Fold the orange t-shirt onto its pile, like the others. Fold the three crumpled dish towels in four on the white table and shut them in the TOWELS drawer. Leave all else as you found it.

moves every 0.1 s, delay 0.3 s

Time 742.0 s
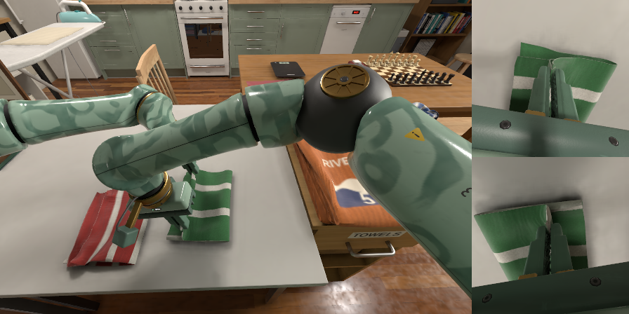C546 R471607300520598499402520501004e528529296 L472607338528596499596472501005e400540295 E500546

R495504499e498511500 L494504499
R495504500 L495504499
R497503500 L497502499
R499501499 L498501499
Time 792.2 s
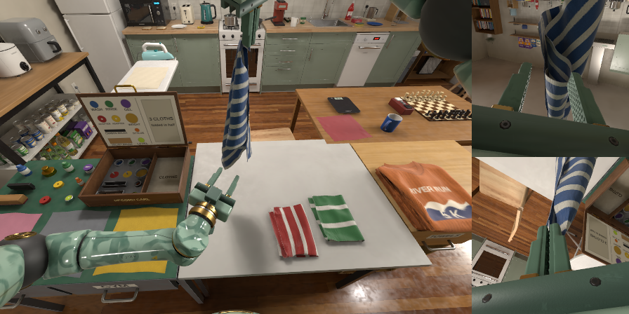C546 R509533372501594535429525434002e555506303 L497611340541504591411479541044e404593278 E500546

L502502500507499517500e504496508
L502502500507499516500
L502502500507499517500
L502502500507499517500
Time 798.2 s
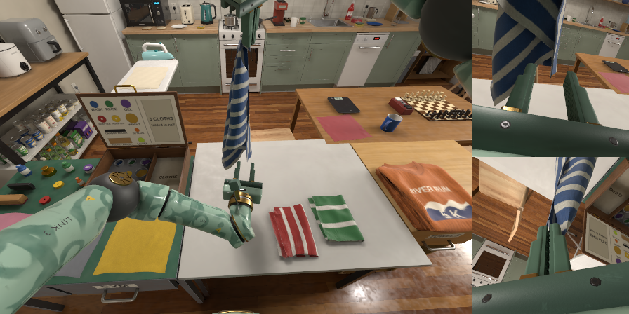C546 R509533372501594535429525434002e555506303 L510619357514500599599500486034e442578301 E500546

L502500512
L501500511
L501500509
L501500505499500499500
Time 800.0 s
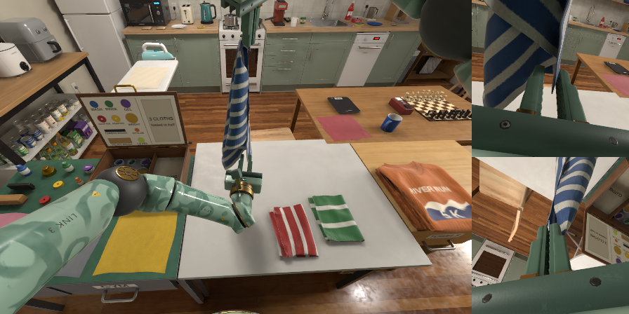C546 R509533372501594535429525434002e555506303 L511620365514500599599499486016e446575303 E500546

L500500499
hold
hold
hold
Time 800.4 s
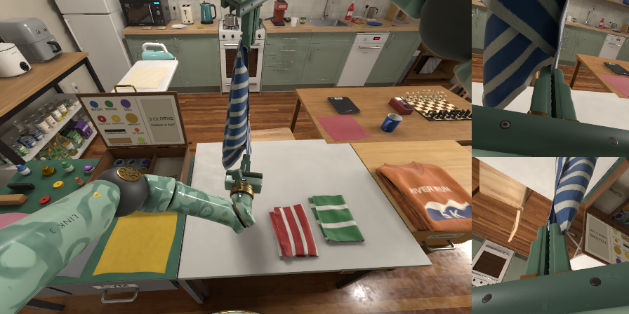C546 R509533372501594535429525434002e555506303 L511620365514500599599499486002e446576302 E500546

hold
hold
hold
R502500499501500501500 L492496499497499501500
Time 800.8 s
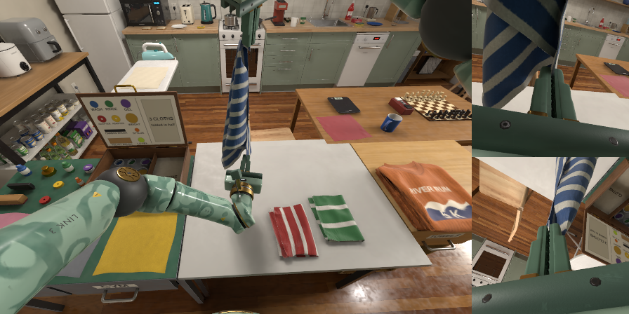C546 R509533372501594535429525434002e555506303 L511620365514500599599499486002e446576302 E500546

R505500499501500502500 L482493499495499501500
R508500499502499503500 L472490500492499501500e470480510
R509501500502499504500 L467488500491499501500e465475510
R511502499503499504500 L465484500490498502500
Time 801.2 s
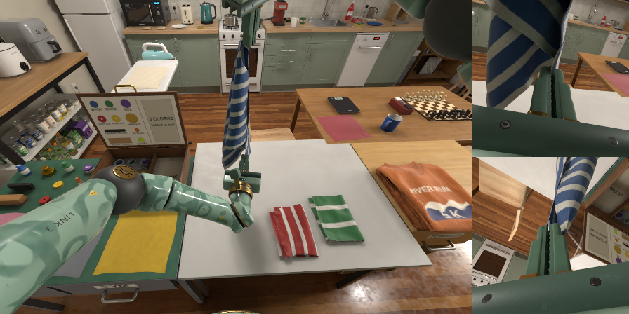C546 R509533371500594535429525434002e556506303 L509619365514502599599500486002e445575303 E500546

R512503498503499504500 L466483499489498502500
R512504498503499504500 L468481500489498502500
R512505498502499504500 L470481500490499501500
R513506499502499504500 L472480500490499501500e472467499
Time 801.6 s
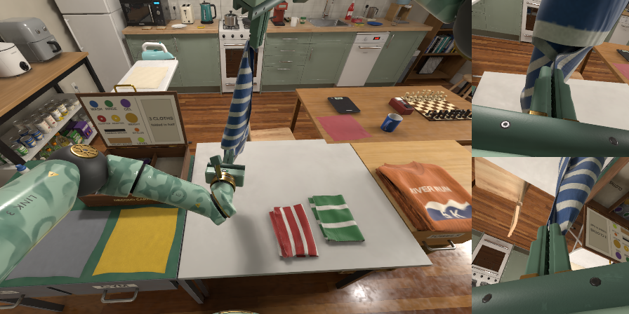C546 R513534371494592539428523434002e565507303 L496614365512516598599500488002e430565307 E500546

R513506499503499504500 L474479500489498502500
R514506498503499505500 L476478500489498502500
R514508498503499505500 L478478499489498502500
R514509498503499505500 L480476499489498501500
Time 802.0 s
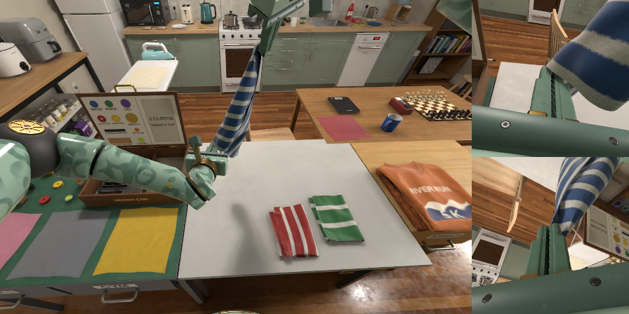C546 R519537371489590542428522434002e575510303 L483606365510531595599501489002e416553307 E500546

R514509499503499505500 L483475500489498500500
R516512499504499507500 L484474500488498498500
R519515498506499508500 L485471501488498496500
R521519498506498509500 L486467501488498495500
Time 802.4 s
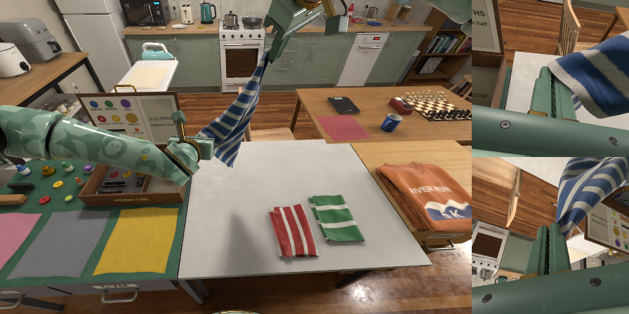C546 R524541370482587546427520434002e586514302 L474596365507546589600502491002e407540305 E500546

R521523498506498509500 L486465501487497495500e486466485
R521526498506498509500 L487464502487497494500e490466485
R520528497506499509500 L489464502487497494500e493470486
R518529497506499509500 L490464502488498495500e495477488
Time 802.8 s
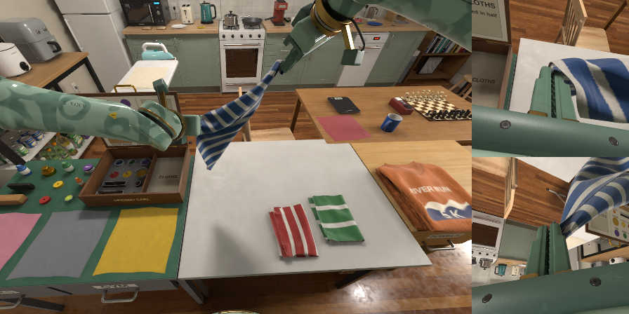C546 R532548370471580552427516434002e599523298 L468584366508560579600495494002e400527300 E500546

R515530497506498509500 L492466502488498495500
R511529498506498509500 L495469501488497495500
R507529498506498508500 L497472501488496495500
R502528497506498509500e513520484 L500474501489494495500
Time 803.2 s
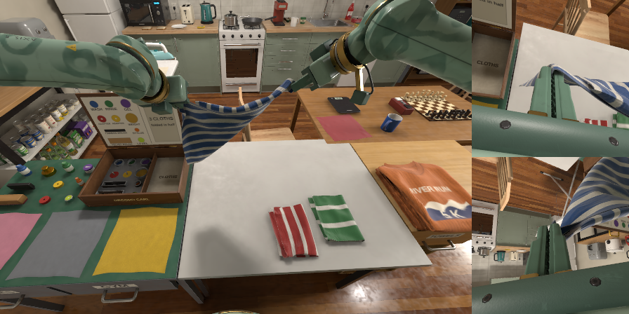C546 R540560368460571559426513434002e612536290 L463569367510573568599488498002e396515294 E500546

R498527496507499509500 L503477501491492495500
R495527495507499509500 L506477501493491495500
R493527495506498509500 L509478501493490496500
R490528495506498509500 L511478501493490496500
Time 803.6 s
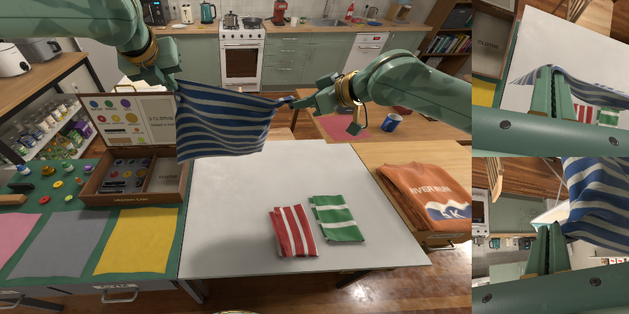C546 R542572367450559563426509433002e619546283 L463557368512582556598481508002e398508292 E500546

R489528495506499509500 L513480501493490496500
R486529494506499509500 L516481502493490496500
R482529494506498509500 L518481502492490496500
R480529494506498509500 L521482501493491496500e531488505
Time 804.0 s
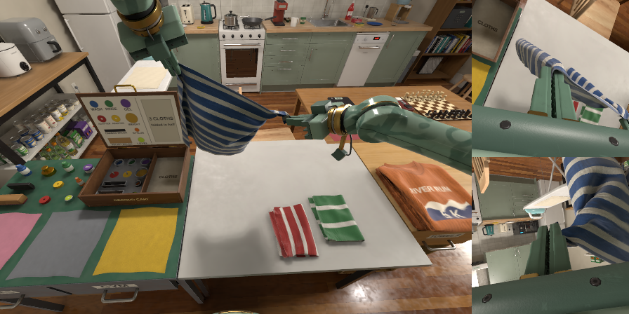C546 R538584365442546567427506432002e621556278 L467548369509587548594477524002e406503294 E500546

R478529494506499509500 L523483501493491496500e533489504
R474530493506499509500 L525484501493490496500
R473530492506499509500 L527486501493490496500
R477524494505499507500 L523490501495493497500
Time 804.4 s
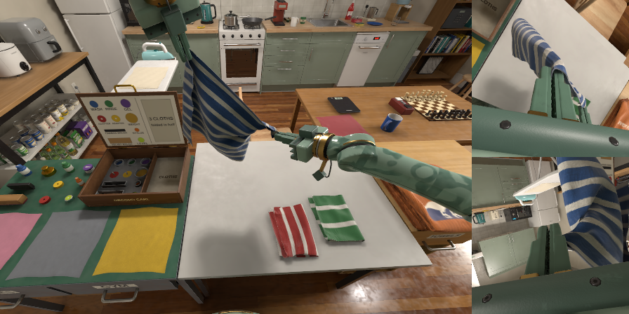C546 R531596363435532569428503431002e618569275 L475541370508592539589476539002e417498296 E500546

R483517496503500505500 L516494500497495497500
R490508497502500502500 L508496500
hold
hold
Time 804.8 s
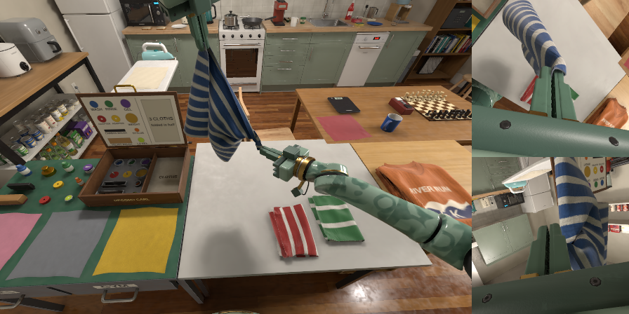C546 R520607361431519569429500429002e608587271 L485536370508595531582476551002e432497298 E500546

hold
hold
hold
hold
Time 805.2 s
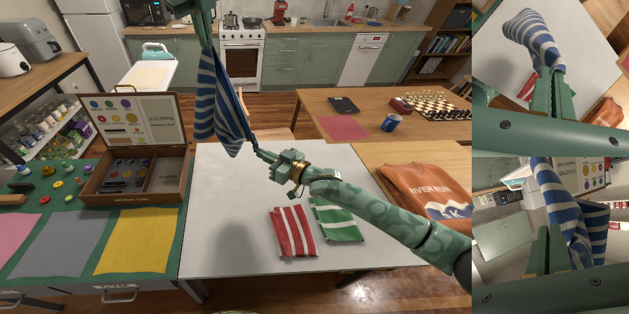C546 R518608360431518570429500429002e606591270 L486536370509595531581475553002e435497299 E500546

hold
hold
R500500500
hold
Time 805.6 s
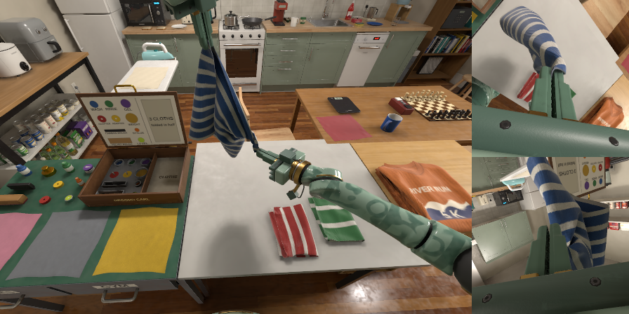C546 R518608360431518570429500429002e606591270 L486536370509595531581475553002e435497299 E500546

hold
hold
hold
hold
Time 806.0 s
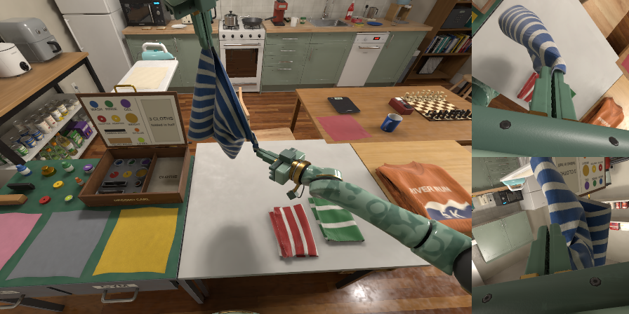C546 R518608360431518570429500429002e606590270 L486536370509595531581475553002e435497299 E500546

hold
hold
hold
hold
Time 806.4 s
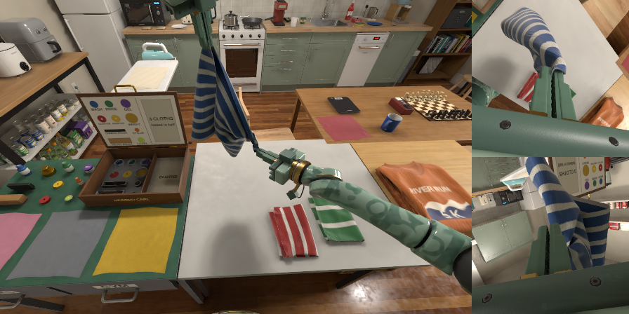C546 R518608360431518570429500429002e606590270 L486536370509595531581475553002e435497299 E500546

hold
hold
hold
hold
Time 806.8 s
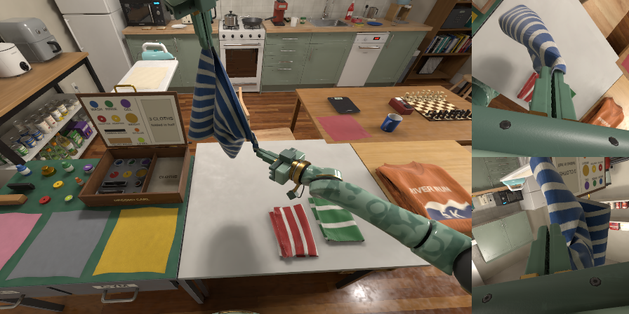C546 R518608360431518570429500429002e606590270 L486536370509595531581475553002e435497299 E500546

hold
hold
hold
hold
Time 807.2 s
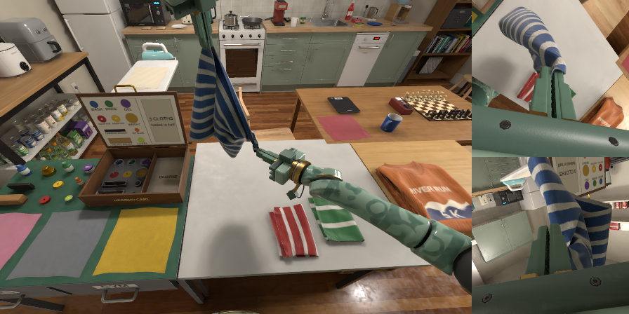C546 R518608360431518570429500429002e606590270 L486536370509595531581475553002e435497299 E500546

hold
hold
hold
hold
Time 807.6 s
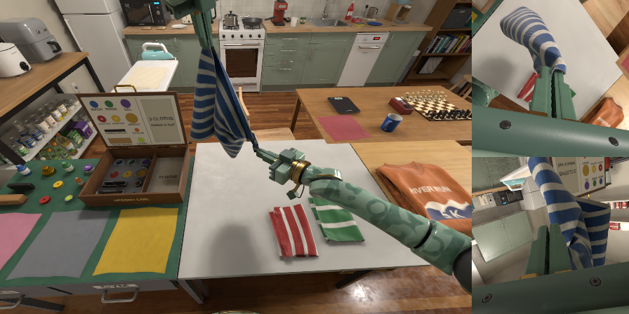C546 R518608360431518570429500429002e606590270 L486536370509595531581475553002e435497299 E500546

hold
R500500499500500500518
hold
hold
hold
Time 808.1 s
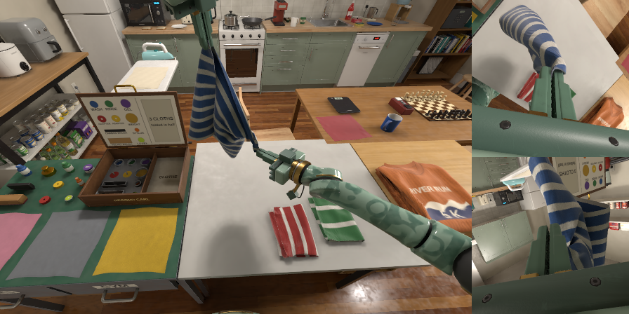C546 R518608360431518570429500429002e606590270 L486536370509595531581475553002e435497299 E500546

R500499500500500500515
hold
R500499499500500500503 L500500499499500500500
R501498496501499501500
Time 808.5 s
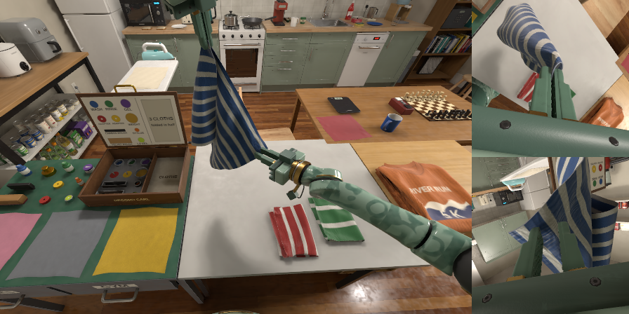C546 R518608360431518570429500429020e606591270 L486536370509595531581475553002e435497299 E500546

R502497492501499502500
R503496487502498503500
R504494484503498503500
R504494483504498503500
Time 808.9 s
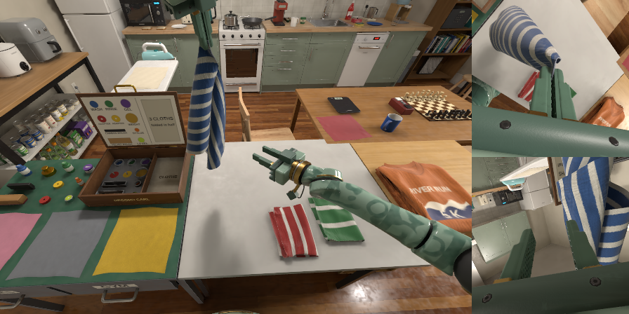C546 R519608360430517570429500429038e606590270 L486536370509595530581476553002e435497299 E500546

R504494482503498504503
R503495485503498503500
R502496490502498502500
R501498495
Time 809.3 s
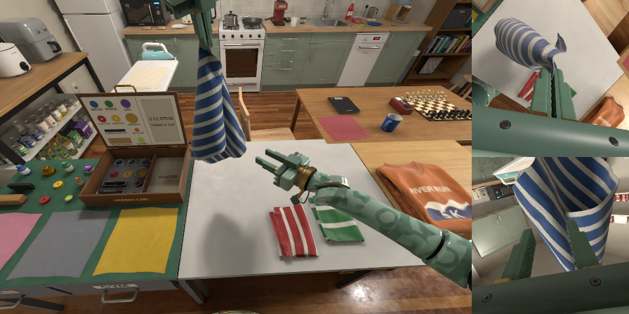C546 R520606354428512568431500427038e609591265 L486536370509595530581476553002e435497299 E500546

hold
hold
hold
hold
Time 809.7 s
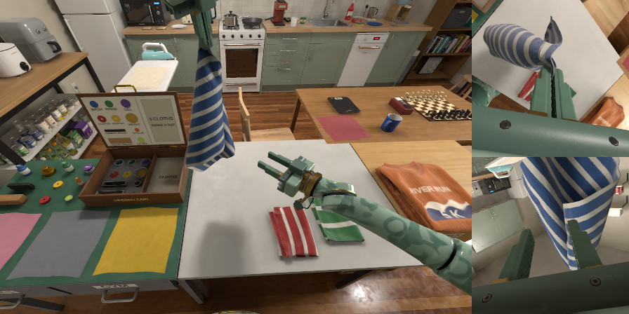C546 R521605349426507567433500426041e611591261 L486536370509595530581476553002e435497299 E500546

hold
hold
hold
hold
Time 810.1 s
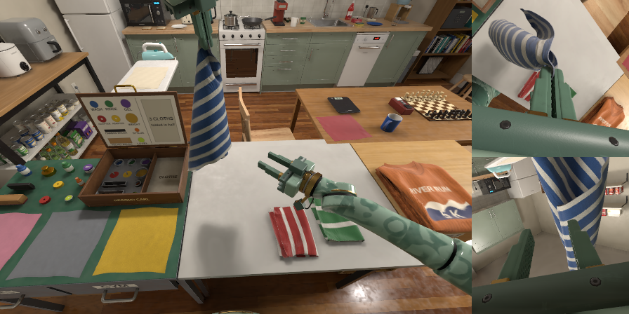C546 R521605349426507567433500426041e611591261 L486536370509595530581476553002e435497299 E500546

hold
hold
hold
hold
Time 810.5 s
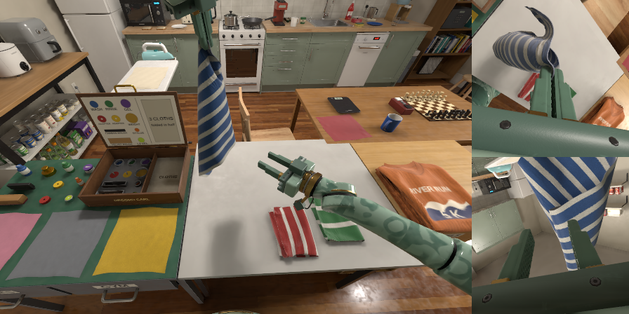C546 R521605349426507567433500426041e611591261 L486536370509595530581476553002e435497299 E500546

hold
hold
hold
hold
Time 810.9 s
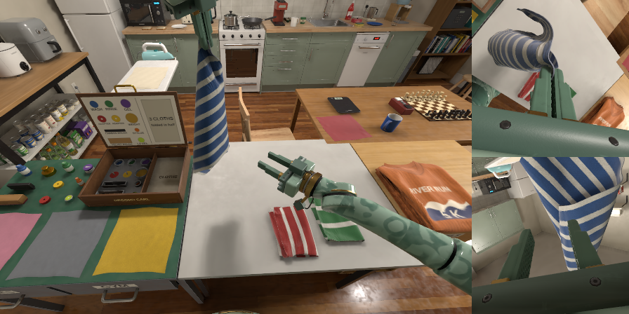C546 R521605349426507567433500426041e611591261 L486536370509595530581476553002e435497299 E500546

hold
hold
hold
hold
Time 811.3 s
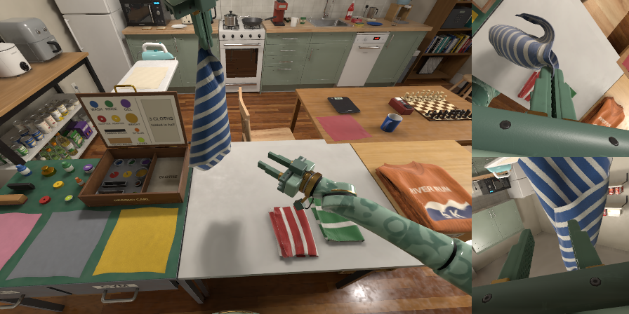C546 R521605349426507567433500426041e611591261 L486536370509595530581476553002e435497299 E500546

hold
hold
hold
hold
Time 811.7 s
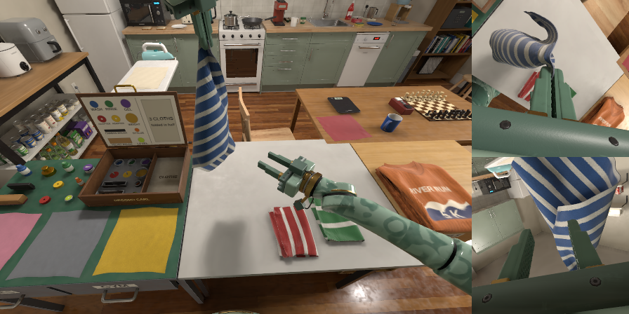C546 R521605349426507567433500426041e611591261 L486536370509595530581476553002e435497299 E500546

hold
hold
hold
hold
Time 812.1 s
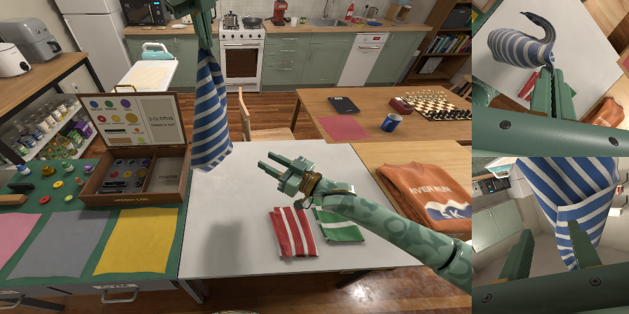C546 R521605349426507567433500426041e611591261 L486536370509595530581476553002e435497299 E500546

hold
hold
hold
hold
